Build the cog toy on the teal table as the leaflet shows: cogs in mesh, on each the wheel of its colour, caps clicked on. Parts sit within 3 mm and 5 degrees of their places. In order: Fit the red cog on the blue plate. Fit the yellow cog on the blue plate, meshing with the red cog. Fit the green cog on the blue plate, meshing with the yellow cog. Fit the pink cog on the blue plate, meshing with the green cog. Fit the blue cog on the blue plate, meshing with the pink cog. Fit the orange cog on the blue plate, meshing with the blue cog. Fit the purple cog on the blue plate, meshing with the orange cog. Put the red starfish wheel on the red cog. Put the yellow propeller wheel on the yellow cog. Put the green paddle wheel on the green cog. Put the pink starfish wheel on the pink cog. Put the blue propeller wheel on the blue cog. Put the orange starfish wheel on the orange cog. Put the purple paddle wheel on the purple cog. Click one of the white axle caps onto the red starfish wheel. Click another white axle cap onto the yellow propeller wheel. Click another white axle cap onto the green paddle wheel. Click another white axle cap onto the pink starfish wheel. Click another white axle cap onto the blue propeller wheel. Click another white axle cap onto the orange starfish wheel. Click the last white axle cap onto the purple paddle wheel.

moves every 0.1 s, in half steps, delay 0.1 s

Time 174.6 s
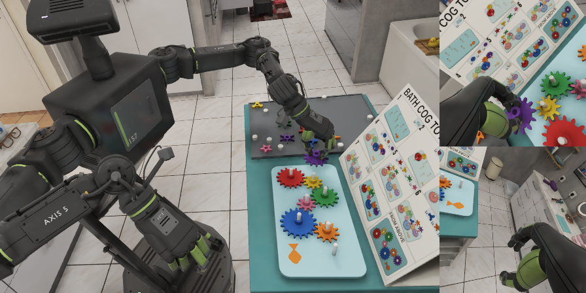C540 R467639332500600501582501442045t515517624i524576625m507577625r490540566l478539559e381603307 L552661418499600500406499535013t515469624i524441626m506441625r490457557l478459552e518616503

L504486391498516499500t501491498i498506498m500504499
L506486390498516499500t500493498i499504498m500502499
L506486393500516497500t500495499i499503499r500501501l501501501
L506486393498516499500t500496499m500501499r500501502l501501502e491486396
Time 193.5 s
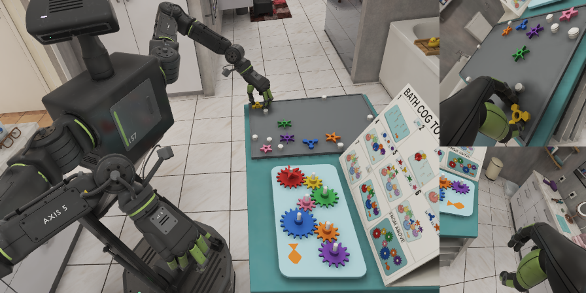C540 R467639333500600501582501442045t515517624i524576625m507577625r490540566l478539559e381603307 L519679521500600499416500554033t515478624i524429625m506429625r490460566l478461560e439595561

L500490497t501492499i500503500m500503500r500500499l501499499
L501478496t501486497i499506499m500505498r500500497l501500497
L505462484l501500497
L510452465502502501500i499506498m500505498r500500497l501500497
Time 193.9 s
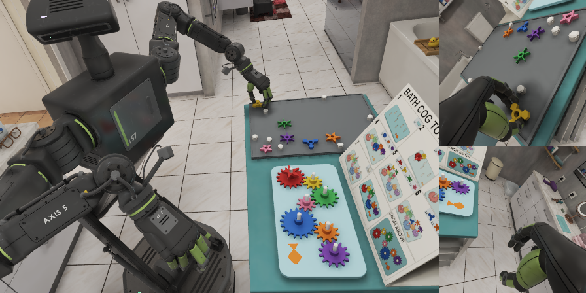C540 R467639333500600501582501442045t515517624i524576625m507577625r490540566l478539559e381603307 L519676521500600499416500554027t515473624i524431625m506431625r490460564l479461558e438595561

L520454436502504501500t501488497i499508498m500507498r500500497l501500497
L528464413500506500500r500500497
L533476401500506500500t501487497r500500497l500500498e571520500
L532486398500506500500i499508499r500499497l500500498e581534498
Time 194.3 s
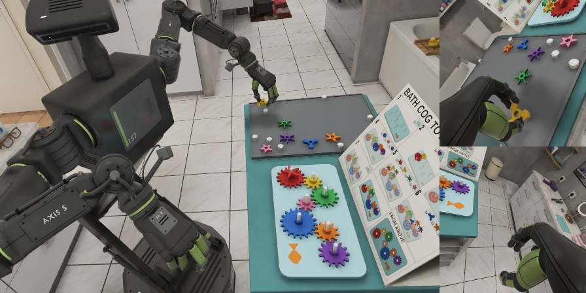C540 R467639333500600501582500442045t515517624i524576625m507577625r490540566l478539559e381603307 L524667506500600500417500556026t515473624i524432625m506433624r490460560l480461555e445593561

L532490398498506499500i499508498
L532490395498506499500l500499498
L532492395501506498500t500489497i498507498m500505499r499499498
L531492397501506498500t500490498i498506499m500504500
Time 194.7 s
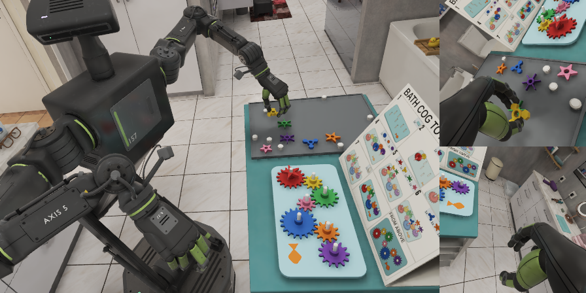C540 R467639333500600501582500442045t515517624i524576625m507577625r490540566l478539559e382604307 L531666484500600500420500560025t515473624i524433625m506433624r491459558l479460552e464601559

L531490397500506500500t500491498i499504499m500504499r499499499l500499499
L532490395500508500500t500492498r500498499
L531492397498508499500t500494498i499503499m501502499
L529492398498506499500t500495499l500499500
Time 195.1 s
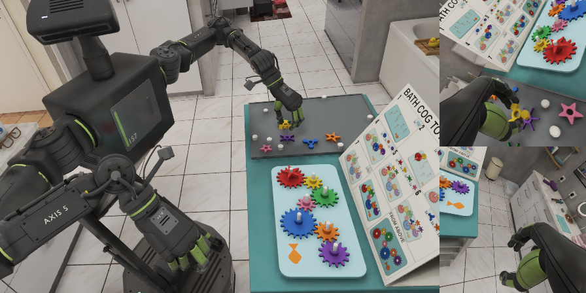C540 R467639333500600501582501442045t515517624i524576625m507577625r490540566l478539559e382604307 L539664462499600500423499564026t515473624i524432625m506433625r490458556l478459551e486610549

L529490398501506498500
L531490397501506498500t501491498i499506499m500504499r500500501e574524413
L529492398500506497500t501488497i499507499m500505499e564512413
L529492398498506499500r499500500e557512405
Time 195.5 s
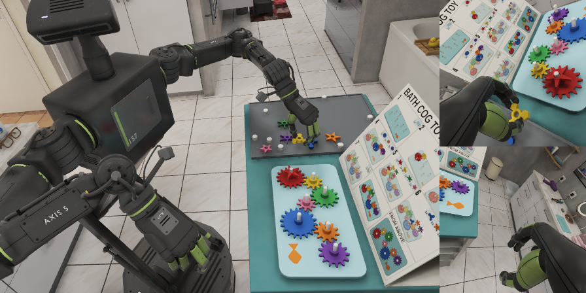C540 R467639332500600501582501442045t515517624i524576625m507577625r490540566l478539559e382603307 L546663440500600501426499568026t515473624i524432625m506433625r490457556l478458551e504617532

L530490401500506500500t501489497
L527492404501506498500t501492498i498505499m500503499r500499499
L523494416500506497500t501494499i499504499m501502499
L521498432498504499500t500495499
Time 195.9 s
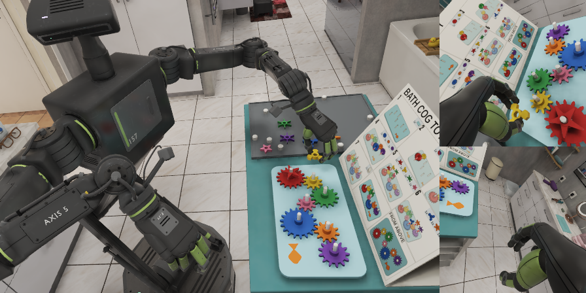C540 R467639332500600501582501442045t515517624i524576625m507577625r490540566l478539559e381604307 L553661418499600501430499571026t515473624i524432625m506433625r490457556l478458551e515620511

L513502457498504499500t500496499i499503499
L506506477m500501499r500501501
Lt500494499i498504499m500502499l501500501
L500500500t501491498i499505499m500503499
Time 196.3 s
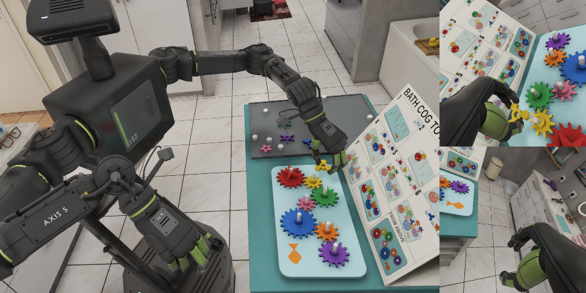C540 R467639332500600501582501442045t515517624i524576625m507577625r490540566l478539559e381604307 L556663409500600501431499573027t515474624i524431625m506432625r490457557l478458551e518621500

Lt501488497i499507498m500505499
Lt501487497i499508498r500499499l500500499
Li498508498
Lt501488497
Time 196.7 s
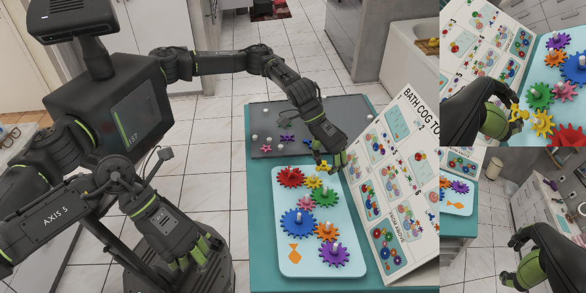C540 R467639332500600501582501442045t515517624i524576625m507577625r490540566l478539559e381604307 L556663409500600501431499573025t515473624i524432625m506433625r490457557l478458551e518621500

L498498503t501490498i498507499
L498498506t501491498i499506499m501504499
Lt501492498i499505499m501503499
Lt501493499m501502499
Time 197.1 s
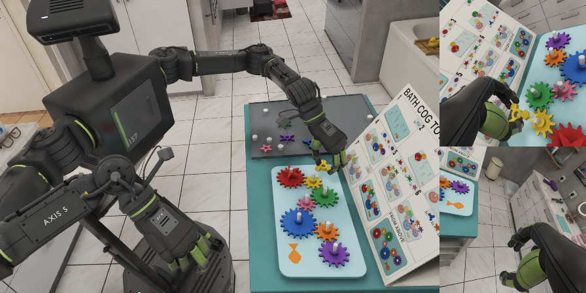C540 R467639332500600501582501442045t515517624i524576625m507577625r490540566l478539559e381604307 L556663410500600501431499573026t515473624i524432625m506433625r490457556l478458551e518621501

Lt500495499i499504499
Lt500496499i499503499m500501499l500500501
L489498501t500496499m500501500r500501501
L470500499r500501502l501501502
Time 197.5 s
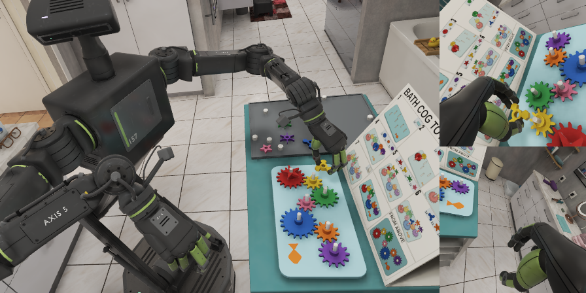C540 R467639332500600501582501442045t515517624i524576625m507577625r490540566l478539559e381604307 L556663410500600501431499573027t515474624i524432625m506432625r490457556l478458551e518621501

L463504499t501492499i498505499m501503500
L472508500t501490498i498507499m501504499r499500500l501500500
L484510500r499499498l500499499
L494512501t500493498i499505499m500503499
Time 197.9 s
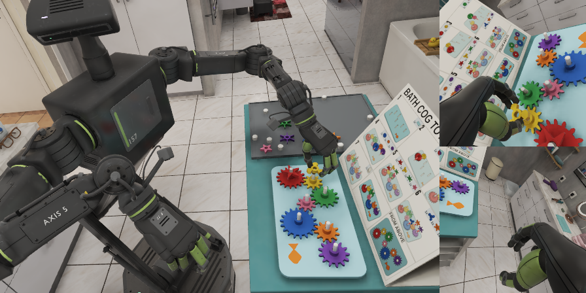C540 R467639332500600501582501442045t515517624i524576625m507577625r490540566l478539559e381604307 L549664409500600501431500572026t515473624i524432625m506433625r490458558l479459552e518622502

L499514502t500495499i499504499m500501499
L499518502t500497499i499503499r500501500
L498518503t500498500i499502500m501500500r500501502l501501501
L498518503t500497499i499502499l501501502e499502502
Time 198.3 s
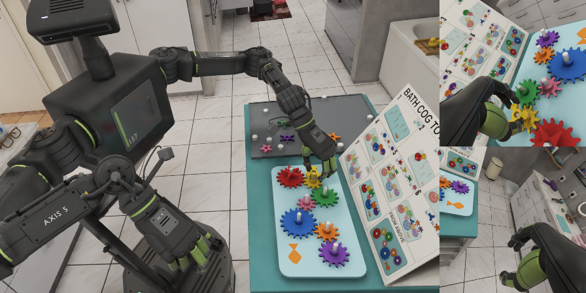C540 R467639332500600501582501442045t515517624i524576625m507577625r490540566l478539559e381604307 L549668409500600501431499573027t515474624i524432625m506432625r490458557l478458552e518624502

L499516502t501493499i499505499m500502500
L499512502t501494499i499504499m500502499l501500500
L499508502t501493499i499505499m500503499r500500499l500500499
Lr500499498
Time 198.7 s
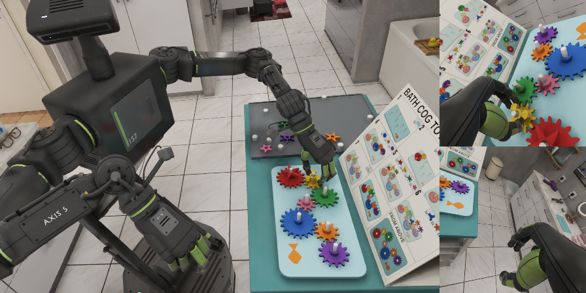C540 R467639332500600501582501442045t515517624i524576625m507577625r490540566l478539559e381603307 L549671409500600501431499573027t515473624i524431625m506432625r490458559l479459553e517625502

Lt500495499i499504499l500499499
Lm501501500
Lt500496499i499503499
Lr500501501l500501501
Lt500497500i499502500m500501500
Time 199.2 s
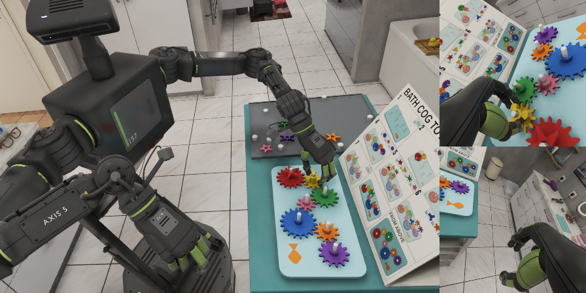C540 R467639332500600501582501442045t515517624i524576625m507577625r490540566l478539559e381603307 L549671409500600501431500573027t515474624i524431625m506432625r490458558l478459552e517625502

L499498502t500499500i500501500r500499500l501500500
Lt500501500i500499500m500499500r500499499l500499499
L499498502t500503500i500497500m500497500
L499496502t500505500i500495500m500494500
L498488503t500516500i500483500m500482500r500500502l500500502
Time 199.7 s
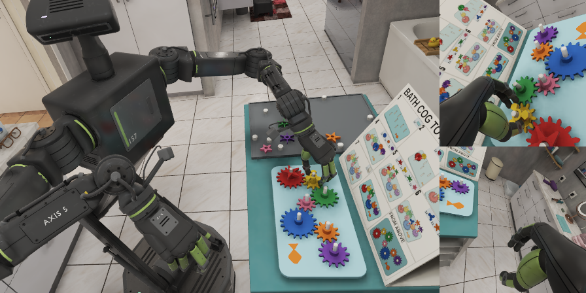C540 R467639332500600501582501442045t515517624i524576625m507577625r490540566l478539559e381603307 L549671409500600501431499572032t515476625i524429625m506430625r490457557l478458552e517625502

L498478506t500519500i500482500m500480500r500503504l501502505
L498464519500496500500m500486500r500502504l501501503
L496458535500490500500i499495500r500500502l501503504
L493466563500482500500r500500502l501502503
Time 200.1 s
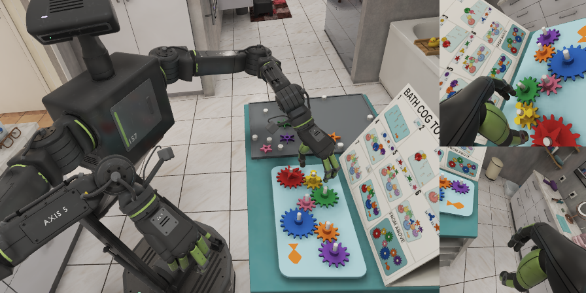C540 R467639332500600501582501442045t515517624i524576625m507577625r490540566l478539559e381603307 L549666411500600501430499571069t515495625i524411625m506410625r490459561l478460555e517623503

L492480588500476500500r500500502
L489496601500474500500r500500502
L488506605500472500500r500500502l500499501
L489512604500472500500r500500502
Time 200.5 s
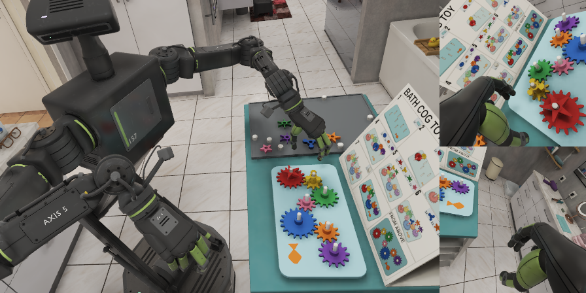C540 R467639332500600501582501442045t515517624i524576625m507577625r490540566l478539559e381603307 L547663430500600500418500557071t515496625i523410626m506410625r490459563l479462558e512620517

L489514601500472500500r500500502
L489514601500472500500l500500501
L489514601502474501500r500501501
L488514603502474501500
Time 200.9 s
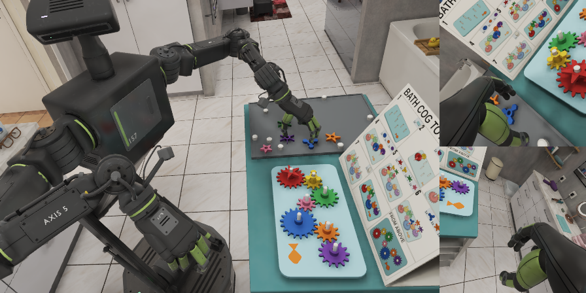C540 R467639332500600501582501442045t515517624i524576625m507577625r490540566l478539559e381603307 L544667452501600500408501539071t515496625i523410626m506410625r490459565l478461560e502618534

L488514603500472500500
L489514601500472500500
L488514595500474500500
L490514584500478500500
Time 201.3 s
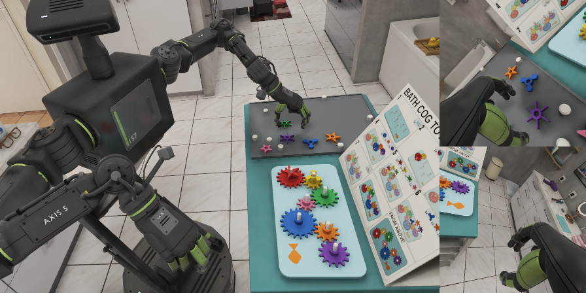C540 R467639333500600501582501442045t515517624i524576625m507577625r490540566l478539559e381603307 L542670474500600500402500519071t515496625i523410626m506410625r490460566l478461560e488612547

L492514565500482500500
L495514542502488501500
L495512522502494501500
L498506509
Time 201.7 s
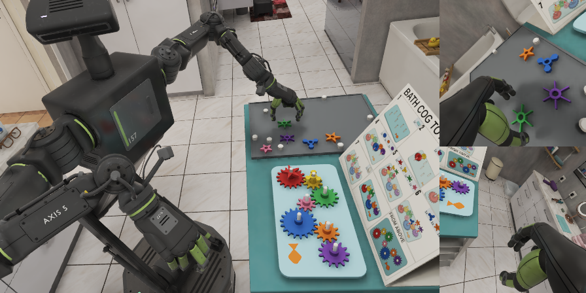C540 R467639333500600501582501442045t515517624i524576625m507577625r490540566l478539559e381603307 L540673486500600500400500508071t515496625i523410626m506410625r490460566l478461560e479606553

hold
L499498502500500500500
hold
L500500500t500495500i500505500m500506500
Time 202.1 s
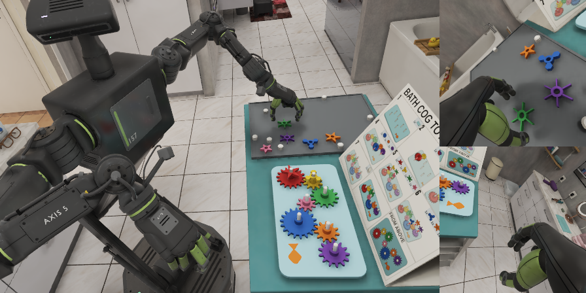C540 R467639333500600501582501442045t515517624i524576625m507577625r490540566l478539559e381603307 L540674487500600500400500507071t515496625i523410626m506410625r490460566l478461560e478606554

L500516497t500489500i500511500m500512500
L500528497t500489500i500511500m500512500
L500524497t500490500i500511500m500512500
L500512500t500490500i500512500m500512500
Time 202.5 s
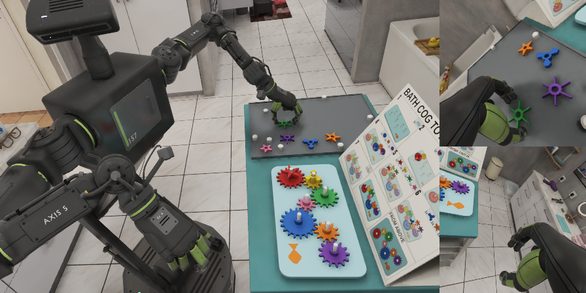C540 R467639333500600501582501442045t515517624i524576625m507577625r490540566l478539559e381603307 L540678487500600500400500507049t515486625i523421626m506422625r490460566l478461560e479607553

Lt500491500i500506500m500505500
L497500500t500495500i500506500m500505500
Lt500496500
L498498499t500497499i500503499m500502499
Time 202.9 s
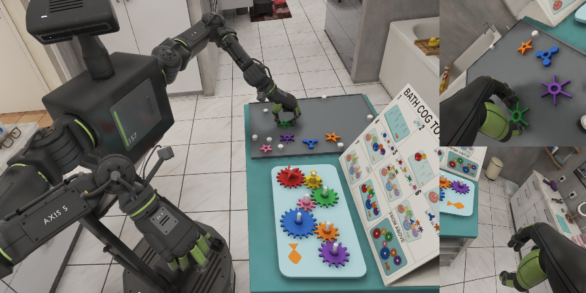C540 R467639333500600501582501442045t515517624i524576625m507577625r490540566l478539559e381603307 L540679487500600500400500507033t515478625i524429626m506431626r490460566l478461560e480607553

L498490499t501489497i500506498m500504498r500500498l501500498
L501480496t502482495i499509498m500507497r500500497
L503470480500504500500t502480495i499510498m500508497r500500497l501500497
L508462458500508500500i499511497m500509497r500500497l501500497
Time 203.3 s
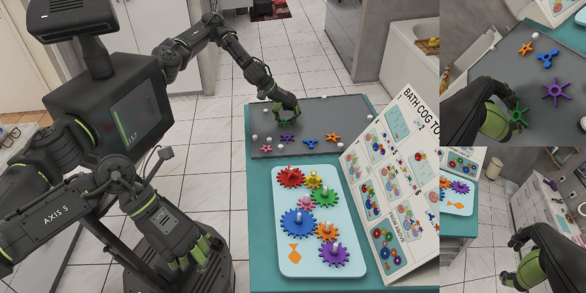C540 R467639333500600501582501442045t515517624i524576625m507577625r490540566l478539559e381603307 L541676486500600500400500507028t515475624i523431625m506432625r490460564l479461558e480607553

L515464433500512500500m499510497r500500497
L519470411500514500500t501482495i500509498r500500497l500500498
L521478402500516500500r500500497l500500498e573536440
L522484398500516500500e573528433
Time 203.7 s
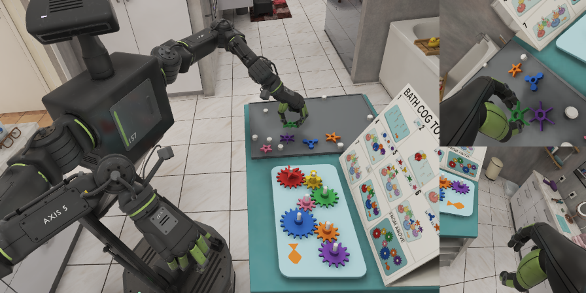C540 R467639333500600501582501442045t515517624i524576625m507577625r490540566l478539559e381603307 L544670470500600500401500517026t515474624i523433625m507433625r490460560l479461555e488612547

L522484398500516500500t501483495i500508498m499509497r500499497l500499498
L519486398498516499500t501485496i500507498m499508497l500499498
L520486401498518499500t501486497m499508498
L520486401501518498500i500506499m499507498r499499499l500499499
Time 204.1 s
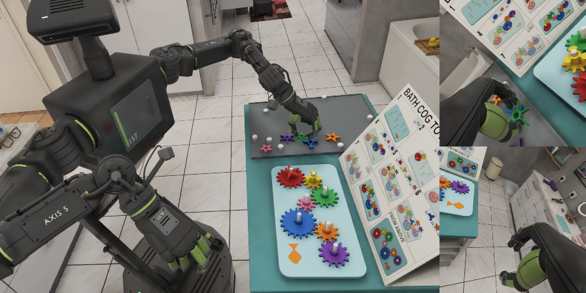C540 R467639332500600501582501442045t515517624i524576625m507577625r490540566l478539559e382604307 L549667448500600500404500529027t515474624i523433625m507433625r490459557l479460552e504618532

L520484401500516497500t501486497
L520484401498516499500t501487497i500505499r500498499l500499499
L521484399498516499500t500489497m499505498l500499499
L520484401498516499500t500491498i500504499e529496411
